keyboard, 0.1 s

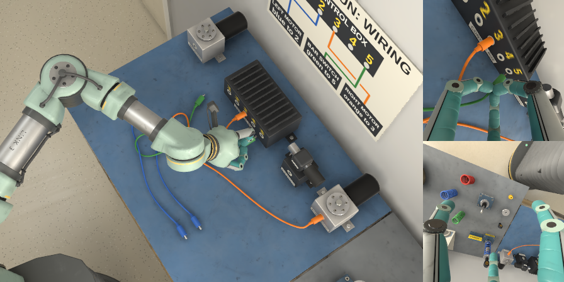R 92 973 -95, 0 100 0, -39 0 92, 142, tips 0 -82 147, 71 41 147, -71 41 147. L 77 1216 475, 56 76 34, 65 -66 39, 2, tips 0 7 130, 9 -3 133, -9 -3 133. Base. Camera 1256, 0 93 37, 100 0 0

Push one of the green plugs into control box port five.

L> d2 x2
